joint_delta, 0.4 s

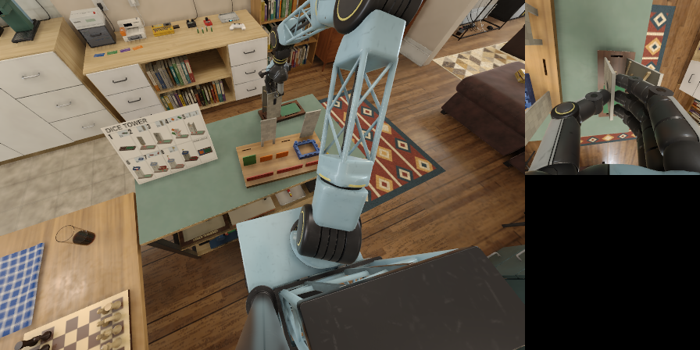R joints 25 41 26 88 -20 48 -1, 824 -100 207, 14 1 -99, 98 13 14, 3, tips 0 -16 175, 30 11 178, 0 11 178, -30 11 178. Torso joints 509. Camera -4 187 844, 48 -12 -87, -25 -97 0

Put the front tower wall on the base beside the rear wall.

R500500500500500499500506t500497500i500503500m500503500r500503500
